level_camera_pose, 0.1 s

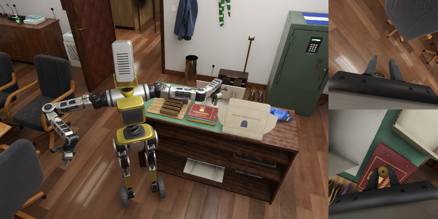R 398 1229 1595, -3 100 0, 42 2 -91, 26. L -680 1199 967, -46 89 -7, -33 -9 94, 33. Base. Camera 2170, -2 63 78, 100 2 0
R600807649497600500542502409026 L330800492454589493467491594033 B500500500

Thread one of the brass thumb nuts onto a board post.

R607814648500600500545500411000
